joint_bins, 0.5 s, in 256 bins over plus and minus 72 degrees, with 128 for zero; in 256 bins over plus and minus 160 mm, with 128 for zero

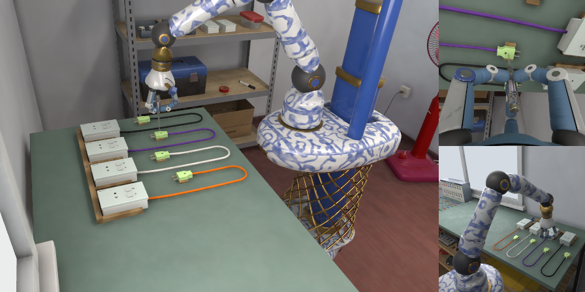R joints 10 27 -4 96 0 52 9, 547 -118 102, 9 -5 -99, 92 -37 10, 8, tips 0 -12 132, 10 5 132, -12 5 131. Torso joints 429. Base. Camera 831 964 686, -36 -76 -54, -92 40 5

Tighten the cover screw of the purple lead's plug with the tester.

128 127 127 130 128 127 130 0 128 128 129 127 129 127 129 128 128 128 128 128 128
